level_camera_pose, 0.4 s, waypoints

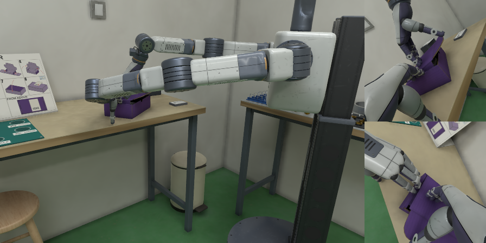R -206 259 1186, 26 96 -6, -93 27 25, 96, tips 16 -12 123, 21 106 124, 4 105 125, -12 107 121, -28 105 102. L -269 320 1102, 1 88 47, -6 47 -88, 96, tips 15 12 123, 21 -107 124, 4 -110 124, -13 -107 122, -28 -103 103. Camera 1186, 1 31 95, 100 -3 0
R448565547526596494407527525096t500500500i500500500m500500500r500500500l500500500 L433580526501588547494547412096t500500500i500500500m500500500r500500500l500500500

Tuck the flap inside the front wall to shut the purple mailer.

R447569548508600499404508525096m500501500l500499500 L433587525502592539495539408089t500499500i500517504m500530502l500499500
